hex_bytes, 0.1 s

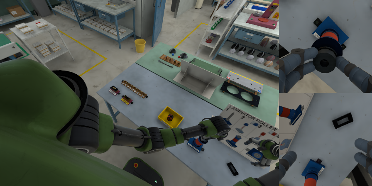R 647 746 108, 0 100 0, -7 0 -100, 86, tips 0 -52 146, 12 51 147, -12 51 147. L 439 787 204, -10 99 0, 99 10 -1, 25, tips 0 22 145, 12 -20 146, -12 -21 146. Base. Camera 1826, 0 81 59, 100 0 0

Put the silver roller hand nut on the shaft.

80080080080080080050A800800800800800800800800800801800822800800800EB1800800800800800800800800800800800800
